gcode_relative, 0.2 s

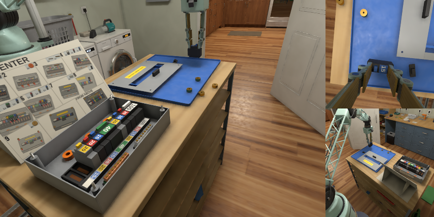R 893 517 1018, 1 1 -100, -100 -1 -1, 43. Base. Camera 1305 -487 1312, -46 69 -55, 86 51 -9

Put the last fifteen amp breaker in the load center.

G91 G1 X0.7 Y-34.9 Z28.9 A0.1 B-0.1 C-5.3 S33.2
